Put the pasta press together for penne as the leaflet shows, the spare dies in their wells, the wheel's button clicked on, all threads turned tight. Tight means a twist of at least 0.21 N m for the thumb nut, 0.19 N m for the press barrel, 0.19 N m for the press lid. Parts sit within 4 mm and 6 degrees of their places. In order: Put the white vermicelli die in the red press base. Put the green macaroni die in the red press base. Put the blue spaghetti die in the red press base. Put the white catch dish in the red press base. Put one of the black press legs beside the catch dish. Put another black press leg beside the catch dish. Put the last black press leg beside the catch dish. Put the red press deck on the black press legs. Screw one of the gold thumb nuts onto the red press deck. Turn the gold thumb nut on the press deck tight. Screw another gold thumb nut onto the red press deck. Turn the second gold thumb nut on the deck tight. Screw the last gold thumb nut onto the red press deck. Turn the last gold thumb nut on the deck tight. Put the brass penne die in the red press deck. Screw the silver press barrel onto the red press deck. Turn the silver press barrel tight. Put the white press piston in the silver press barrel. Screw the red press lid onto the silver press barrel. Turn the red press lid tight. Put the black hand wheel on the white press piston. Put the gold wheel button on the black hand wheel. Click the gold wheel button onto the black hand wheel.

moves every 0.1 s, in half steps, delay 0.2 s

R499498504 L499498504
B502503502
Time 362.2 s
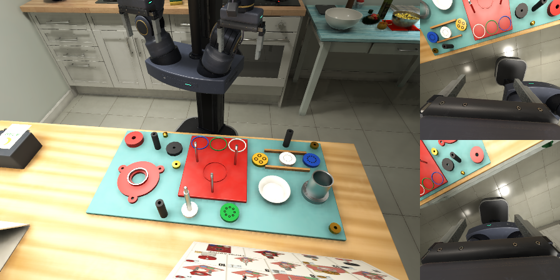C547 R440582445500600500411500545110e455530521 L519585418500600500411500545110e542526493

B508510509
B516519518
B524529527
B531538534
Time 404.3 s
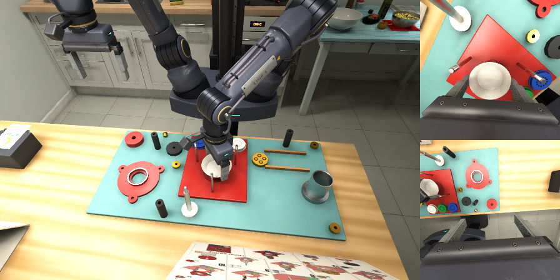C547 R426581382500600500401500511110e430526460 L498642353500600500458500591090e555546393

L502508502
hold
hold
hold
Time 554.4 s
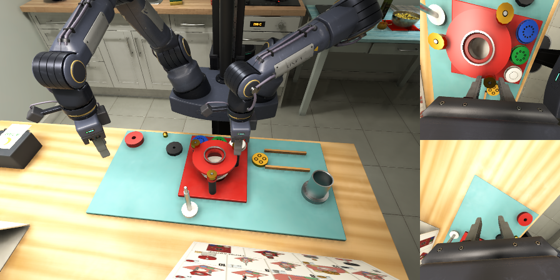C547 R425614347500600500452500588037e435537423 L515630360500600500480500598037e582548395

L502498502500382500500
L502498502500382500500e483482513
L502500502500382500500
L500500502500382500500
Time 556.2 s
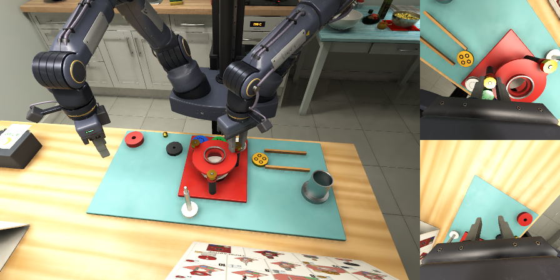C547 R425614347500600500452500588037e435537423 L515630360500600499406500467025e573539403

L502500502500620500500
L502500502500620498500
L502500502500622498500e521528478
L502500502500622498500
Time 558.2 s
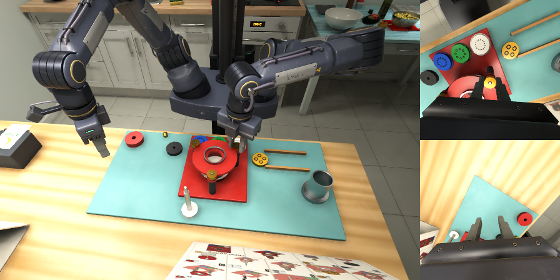C547 R425614347500600500452500588037e435536423 L515630360500600500573500432025e590567384

L502500502500528500500
hold
hold
L502500502500502500512
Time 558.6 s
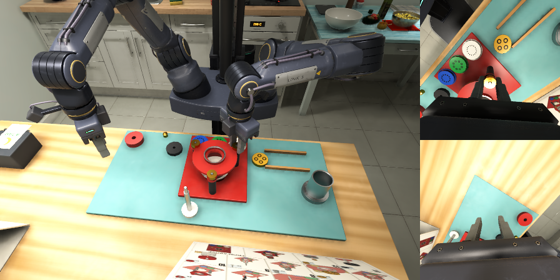C547 R425614347500600500452500588037e435537423 L515630360500600500556500417025e590569383

hold
hold
hold
hold
hold
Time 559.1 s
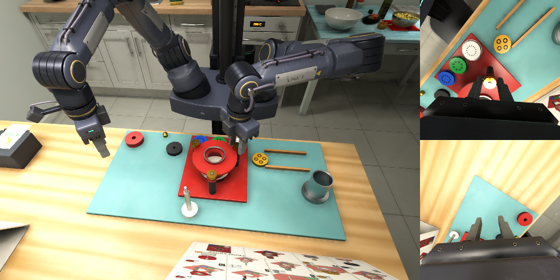C547 R425614347500600500452500588037e435537423 L515630360500600500556500417037e590569383

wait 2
L500480502500488500500
L506462503500474500500
L529456510498454500500e521470527
L556466515500436500524
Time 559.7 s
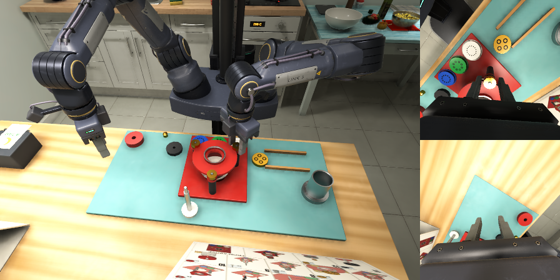C547 R425614347500600500452500588037e435537423 L515629360500600500558500419037e590568384

L580496520500416500500
L589528524500402500500
L573564520500396500500e548484546
L548584514500398500500e527500519
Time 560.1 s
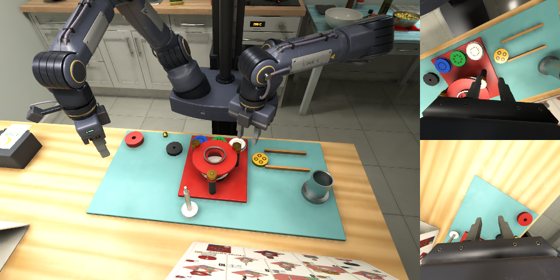C547 R425614347500600500452500588037e435537423 L528624363500600500591500460041e601559396

L523584507500408500500e504506499
L507568503500420500500e494506491
L500546502500440500500e490506488
L500530502500460500500e490506488
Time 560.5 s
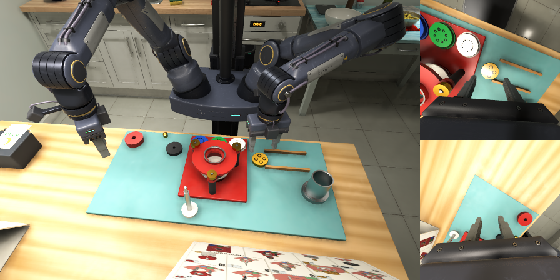C547 R425614347500600500452500588037e435537423 L537641365500600500596500528061e604559398

L500516502500476500500
L500506502500488500500
L500502502
hold
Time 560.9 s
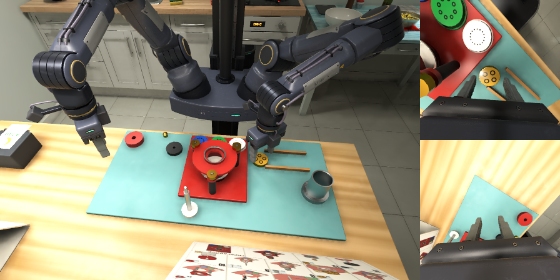C547 R425613347500600500452500588037e435536423 L537647365500600500585500552061e603560397

hold
hold
L500506502
L497514504
L497520504
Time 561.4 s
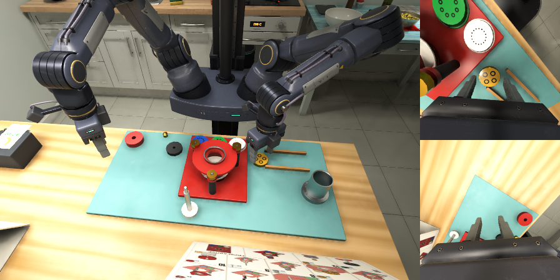C547 R425614347500600500452500588037e435536423 L537647365500600500584500554061e603560396

L500518502
L502514502
L502508502
L500502502
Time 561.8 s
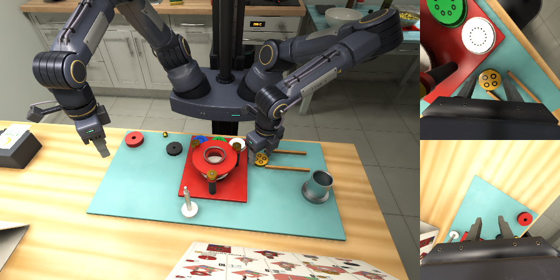C547 R425614347500600500452500588037e435536423 L536651366500600500585500553061e602562395

hold
L500498502498500500479
hold
L500498502500500500500
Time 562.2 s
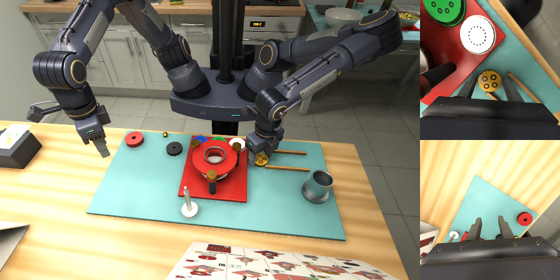C547 R425614347500600500452500588037e435536423 L536652366500600500585500553061e602562394

hold
hold
hold
hold
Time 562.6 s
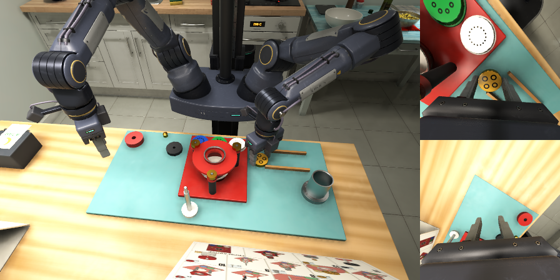C547 R425614347500600500452500588037e435536423 L536652366500600500584500553053e602562395

hold
L500484502500496500500
L500464502500492500500
L498440502500488500500
L492418498500486500500e497468524
L483402495500486500500e490466522
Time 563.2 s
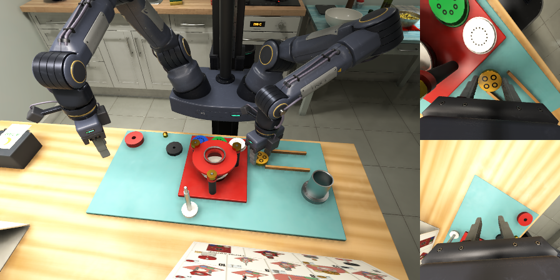C547 R425614347500600500452500588037e435536423 L536647366500600500582500557053e602558397

L475398493500486500500e480466517
L457398490498486500500e465470503
L442410485500488500500
L421432476500488500500
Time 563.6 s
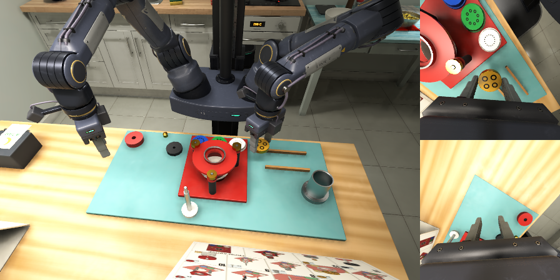C547 R425614347500600500452500588037e435536423 L533630364500600500577500564053e600553401

L408458472500486500500
L398490470500486500500
L402514471500486500500
L417530476498486500500e426534453
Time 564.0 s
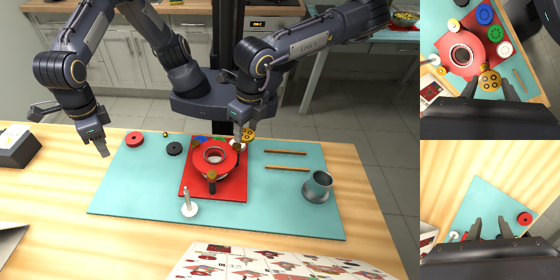C547 R425614347500600500452500588037e435536423 L515615359500600500570500572053e583552392

L438536482498486502500
L467536490498488502500
L486528497500490502500
L500516502500494500500
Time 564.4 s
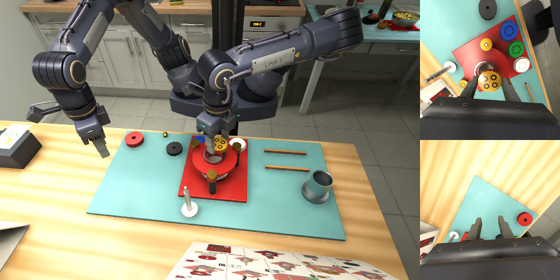C547 R425614347500600500452500588037e435536423 L499622354500600500562500579053e570558384

L502510502500496500500
hold
hold
hold
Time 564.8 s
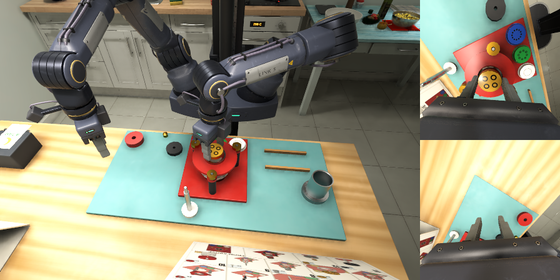C547 R425614347500600500452500588037e435536423 L498626354500600500558500581053e570558384

hold
L504498501
L504500499
L504504501
L502508502
L502508502
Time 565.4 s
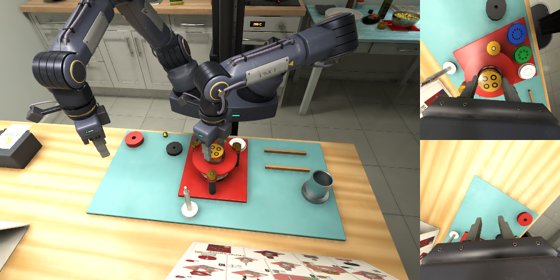C547 R425614347500600500452500588037e435536423 L499626353500600500558500581053e570559384

hold
hold
L502498502500500500510
hold
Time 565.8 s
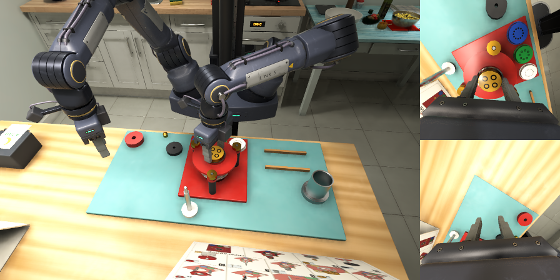C547 R425614347500600500452500588037e435536423 L499628353500600500558500581053e570559383

hold
hold
hold
hold
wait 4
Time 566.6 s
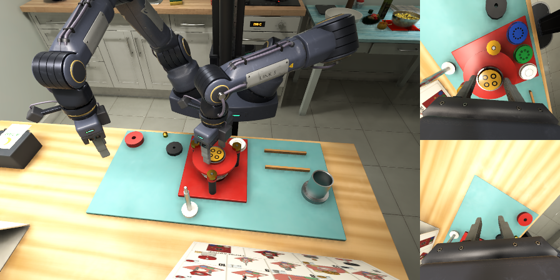C547 R425614347500600500452500588037e435536423 L499628353500600500558500581063e570559383

L513484498500490500500
L527470495498476500500
L558464487498458500500
L585470482500444500509e555476531
L609480474500426502500e568476538
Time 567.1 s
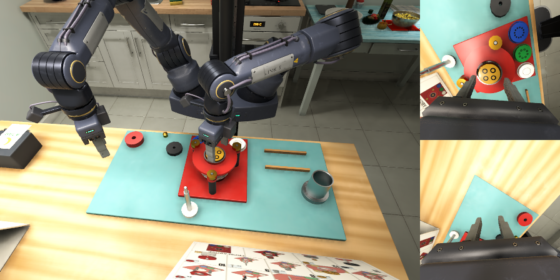C547 R425614347500600500452500588037e435536423 L504623352501600499545500589063e574555387

L622488471500414502500e569476544
L628496470500410500500
L628502470500410500500
L626506472500410500500
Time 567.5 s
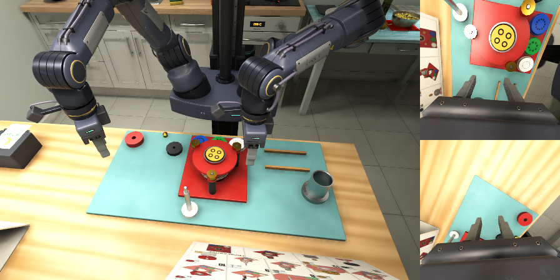C547 R425614347500600500452500588037e435536423 L529620346500600499487500599072e588550396

L628508470500408500500
L624512469500408500500e532498525
L620516470500410500500e529506516
L603520475500420500500
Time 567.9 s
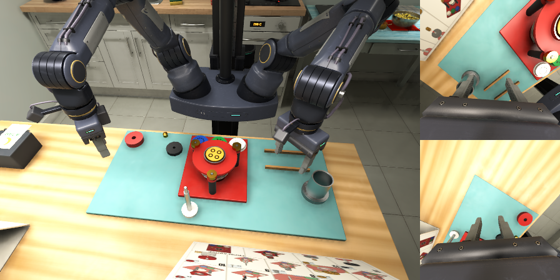C547 R425614347500600500452500588037e435536423 L555622339500600499429500570072e596547404

L579520483500430498500
L547522491500448498500
L519522496500464500500
L504516501500480500500
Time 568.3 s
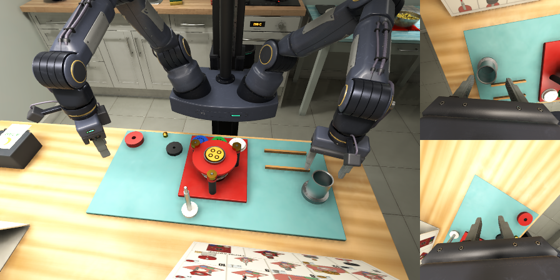C547 R425613347500600500452500588037e435537423 L572627335500600500404500527072e599548406

L500510502498490500500
hold
hold
L500498502500500500500
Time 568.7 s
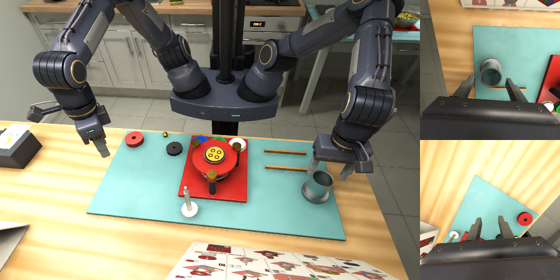C547 R425614347500600500452500588037e435537423 L573630334500600500401500517072e599548405

hold
L500500502
L497508504
L497520504
L497538504
L500552502
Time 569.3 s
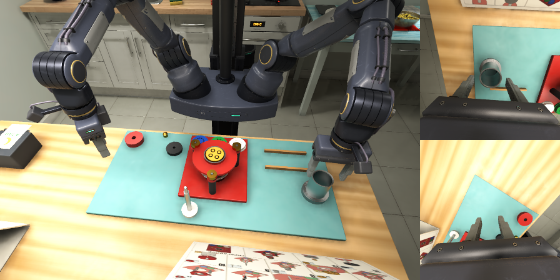C547 R425613347500600500452500588037e435537423 L572632334500600499401500517072e599549405

L500544502
L500530502
L500516502
L500508502
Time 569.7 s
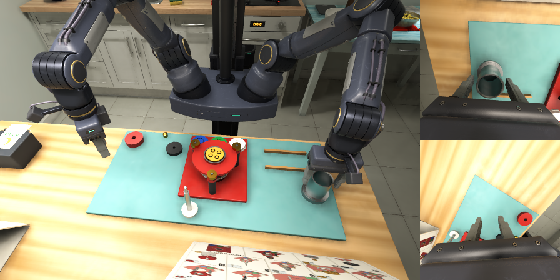C547 R425614347500600500452500588037e435537423 L572640334500600500401500517072e600551402

hold
hold
L502498502500500500470
hold
hold
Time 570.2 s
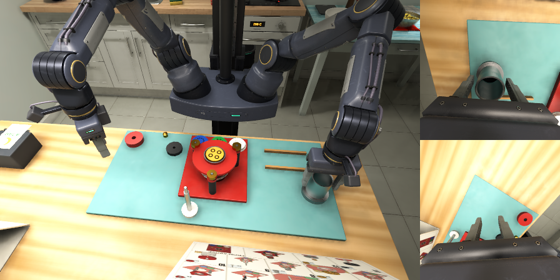C547 R425614347500600500452500588037e435537423 L572642335500600500401500517072e600552402

hold
hold
hold
hold
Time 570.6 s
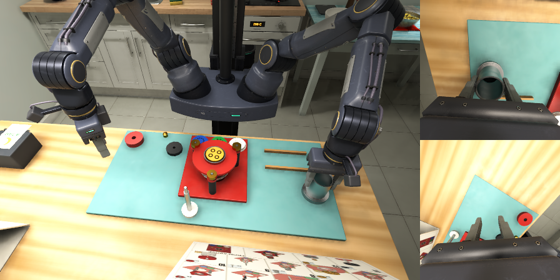C547 R425614347500600500452500588037e435537423 L572642335500600500401500517056e600552402

hold
L495484503500492500500
L489468504500480500500
L472446509500464500500e486480509
L452434515500452500500
L424428522500436500500
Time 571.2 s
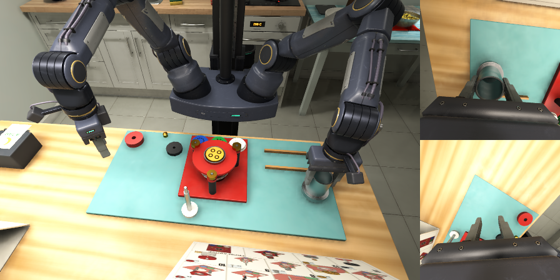C547 R425613347500600500452500588037e435537423 L570637335500600500400500503056e598550403

L403430526500426500500
L393438528500422500500
L388444529500420500500
L388452531500420500500
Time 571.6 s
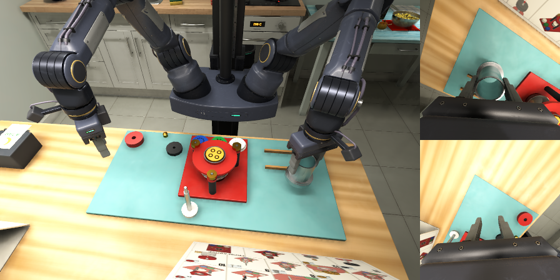C547 R425614347500600500452500588037e435536423 L552623340500600500411500454056e589542405

L384456532498418500500e444486493
L384462532498420500500
L382466532500420502500
L379474533500418502500
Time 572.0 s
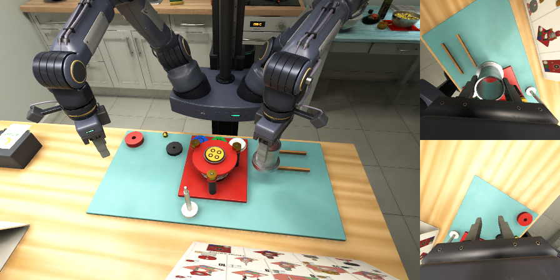C547 R425614347500600500452500588037e435536423 L531615345501600500444500417056e580539405

L382480532500420502500
L403492528500430500500
L427504520500440500500
L459516512500454500500
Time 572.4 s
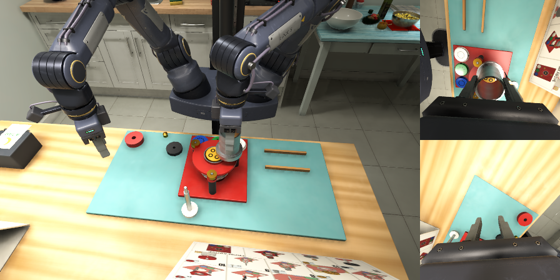C547 R425614347500600500452500588037e435536423 L504611352500600500503500400056e562537403

L484520507498466502500e487506491
L499516504498480502500
L502508502
L502500500500498500500
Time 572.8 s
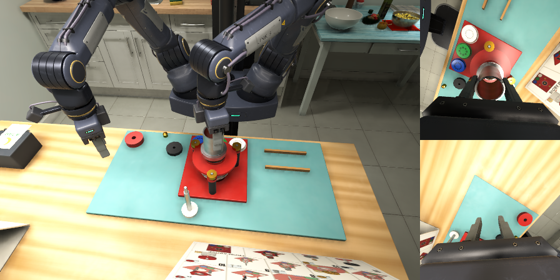C547 R425614347500600500452500588037e435537423 L498615354500600500529500404056e558538402

L502498500
hold
hold
hold
hold
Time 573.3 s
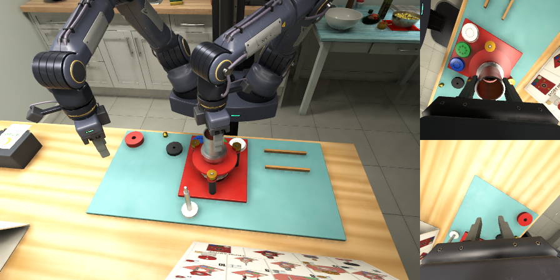C547 R425614347500600500452500588037e435536423 L498615353500600500530500404056e558538402

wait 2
L506498503
L506502503
L504506503
L502508502
L502508502
L502506502
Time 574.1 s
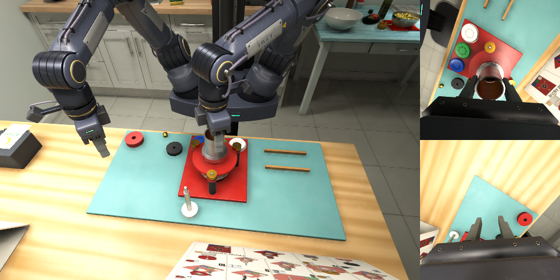C547 R425614347500600500452500588037e435536423 L499617354500600500530500404056e558538402

L502504502
hold
hold
L502500502500550500500
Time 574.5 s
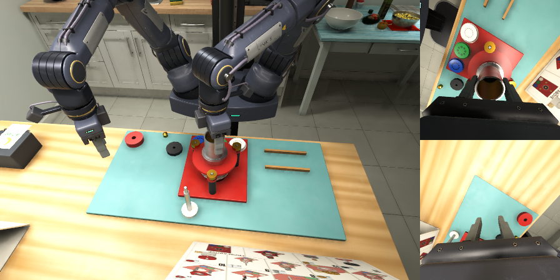C547 R425614347500600500452500588037e435536423 L499618353500600500530500404056e558539401

L502500502500600500500
L502500502500622500500
L502500502500626500500e521522476
L502500502500626500500
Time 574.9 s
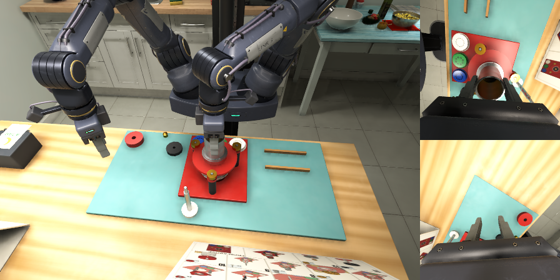C547 R425614347500600500452500588037e435536423 L499618353500600500475500403056e560540399

L502500502500624500500
L502500502500622500500
L502500502500624500500e517524475
L502500502500626500500
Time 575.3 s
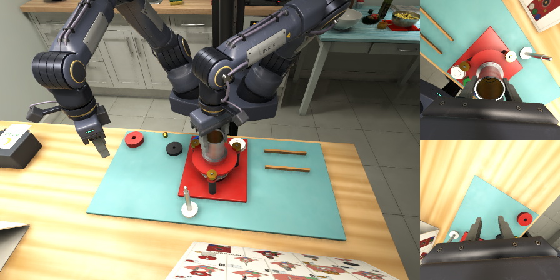C547 R425614347500600500452500588037e435537423 L499618353500600500408500460056e564544395

L502500502500624500500
L502500502500626500500e513528476
L502500502500624500500
L502500502500624500500
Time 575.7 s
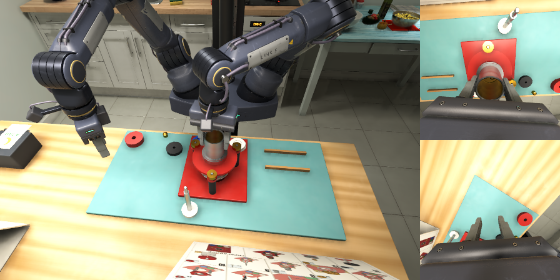C547 R425614347500600500452500588037e435536423 L499618353500600500412500547056e567549391

L502500502500626500500
L502500502500628500500e509532477
L501500504500626500500
L501500504500622500500
